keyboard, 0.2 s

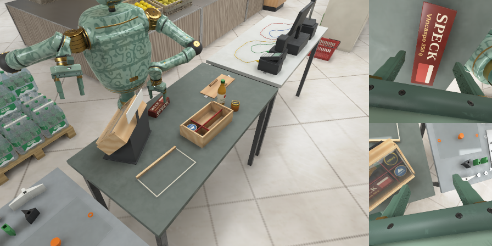R -487 605 846, 12 86 -49, -59 -34 -74, 80. L -186 935 1246, -2 100 -1, -90 -1 44, 90. Base. Camera 1020, -1 68 74, 100 2 0

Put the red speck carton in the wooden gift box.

L> d1 f16
